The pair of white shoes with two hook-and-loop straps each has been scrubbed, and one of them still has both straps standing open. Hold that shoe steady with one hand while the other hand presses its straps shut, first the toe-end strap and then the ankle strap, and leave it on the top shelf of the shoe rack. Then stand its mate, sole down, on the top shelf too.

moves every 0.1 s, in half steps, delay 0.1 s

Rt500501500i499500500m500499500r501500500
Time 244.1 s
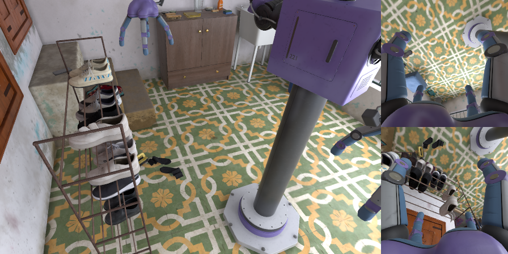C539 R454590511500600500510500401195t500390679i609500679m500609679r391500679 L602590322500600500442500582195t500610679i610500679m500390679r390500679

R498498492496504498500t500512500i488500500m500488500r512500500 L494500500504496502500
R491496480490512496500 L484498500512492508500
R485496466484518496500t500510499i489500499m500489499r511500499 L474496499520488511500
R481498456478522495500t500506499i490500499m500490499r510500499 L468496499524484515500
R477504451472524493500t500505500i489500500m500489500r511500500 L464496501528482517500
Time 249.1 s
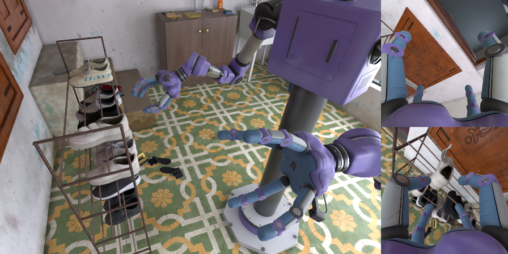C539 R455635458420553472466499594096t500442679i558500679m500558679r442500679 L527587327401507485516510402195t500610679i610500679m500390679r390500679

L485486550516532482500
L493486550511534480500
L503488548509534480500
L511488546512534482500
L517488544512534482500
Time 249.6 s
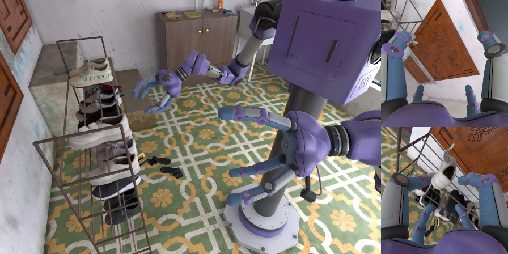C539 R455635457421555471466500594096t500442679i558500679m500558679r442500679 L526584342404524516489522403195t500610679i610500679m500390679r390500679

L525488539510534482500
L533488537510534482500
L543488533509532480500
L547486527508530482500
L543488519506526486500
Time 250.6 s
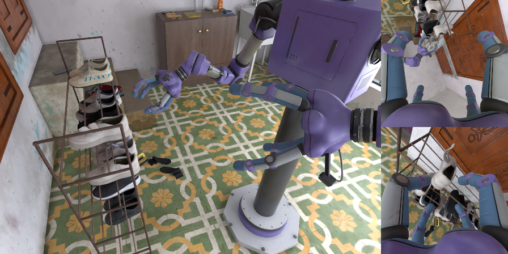C539 R455635457421555471466500594096t500442679i558500679m500558679r442500679 L540580355424539552461537416195t500610679i610500679m500390679r390500679

R486508494502500494500
R466518489506500486500
R444530481507500478500
R433536478509500474500
R431540476511500472500
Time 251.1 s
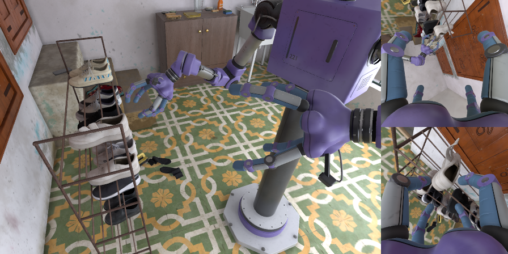C539 R445641454430567474466500594096t500442679i558500679m500558679r442500679 L540580355424539552461536416195t500610679i610500679m500390679r390500679

R435538478511500474500
R450532481506500482500
R464526487504500490500
R474526491
R478528493t500506500i495500500m500495500r505500500
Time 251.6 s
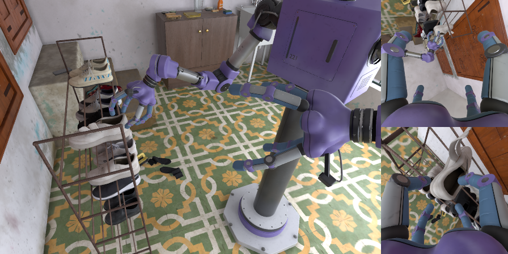C539 R433650449441578478465500594096t500442679i558500679m500558679r442500679 L540580354424539552461537416195t500610679i610500679m500390679r390500679

R480526495
R484522494t500506500i495500500m500495500r505500500
R490514496500500500500t500506500i495500500m500495500r505500500
Rt500506500i495500500m500495500r505500500
R500500500t500506500i495500500m500495500r505500500
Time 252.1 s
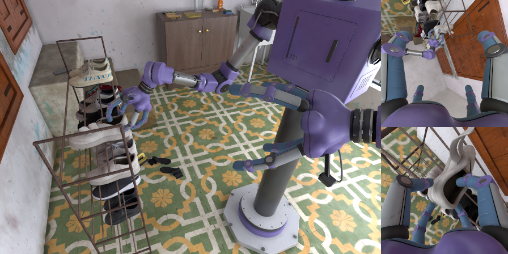C539 R429655448441578478465500594079t500452679i550500679m500550679r450500679 L540580354424539552461537416195t500610679i610500679m500390679r390500679

Rt500506500i495500500m500495500r505500500
Rt500506500i495500500m500495500r505500500
Rt500506500i495500500m500495500r500500499
Rt500500499i495500500m500499500r499500500 Lt500490504i494500503m500506503r506500503
Ri495500500m500500499 Lt500451512i478498508m500522508r522499508
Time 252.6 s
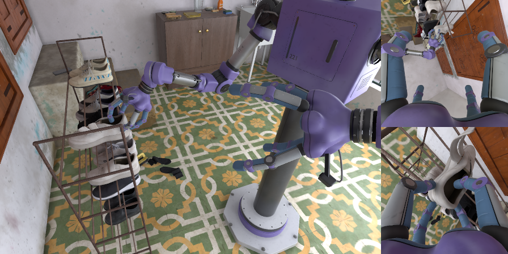C539 R430655448441578478465500594070t500458680i543500679m500547680r452500679 L540580354424539552461537416195t500608680i609500679m500391679r391500679

Ri495500500m500500499 Lt500413507i451496512m499549512r549498512
Ri495500500 Lt500389484i428495507m499572507r572497507
Ri495500500 Lt500409469i447497504m499552504r552497504
Rt500499500i495500500 Lt500448473m500531499r530498499
Ri495500500 Li492499499m500508500r508499500
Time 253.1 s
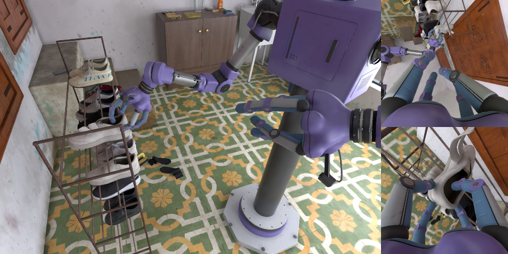C539 R429655448441578478465500594072t500456679i536500679m500547679r451500679 L540580355424539552461537416000t500477664i540495691m499460691r460496691

Ri495500500 Lt500498498i495500498m500505498r505500498
Ri495500500 Lt500509507i486502487m500510488r510502488
Ri495500500 Lt500518513i492504467m501509465r509503465
Ri495500500 Lt500523515i501504453m501500449r500503449
Ri495500500 Lt500518511i510503457m501496457r492502456
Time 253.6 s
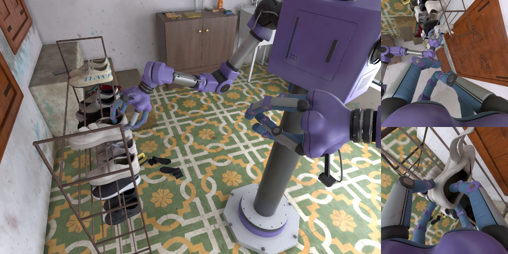C539 R429655448441578478465500594072t500455679i529500679m500547679r451500679 L540580354424539552461537416000t500487671i523498659m500470662r476499657

Ri495500500 Li511502475m500496471r492501479
Ri494500500 Lt500505502i505501490m500495494r493500496
Ri494500500 Li503500496m500497496r496500497
Ri494500499 Lm500499497
Ri494500499
